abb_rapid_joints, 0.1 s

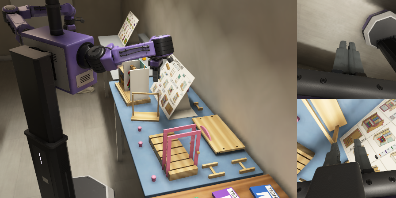R joints 119 59 50 109 -56 -85 -40, 483 -286 244, 1 0 -100, 95 30 1, 30. L joints 152 72 32 112 -41 -105 -146, 444 371 348, 0 0 -100, -50 -87 0, 4. Torso joints 829. Base. Camera -804 -1130 962, 72 50 -49, 58 -82 1
T_ROB_R: MoveAbsJ [119.1,59.0,50.3,108.6,-55.9,-85.5,-39.7], vmax, fine, tool0;
T_ROB_R: g_MoveTo 30.3;
T_ROB_L: MoveAbsJ [152.4,71.9,32.1,112.0,-40.7,-105.2,-146.0], vmax, fine, tool0;
T_ROB_L: g_MoveTo 4.5;
Set_torso [829.0];
Set_base [0.0,0.0,0.0];

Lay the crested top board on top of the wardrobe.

T_ROB_R: MoveAbsJ [118.4,69.7,45.5,106.7,-62.0,-83.9,-37.7], vmax, fine, tool0;
T_ROB_L: MoveAbsJ [152.3,71.9,32.1,112.0,-40.8,-105.1,-146.0], vmax, fine, tool0;
T_ROB_L: g_MoveTo 7.2;
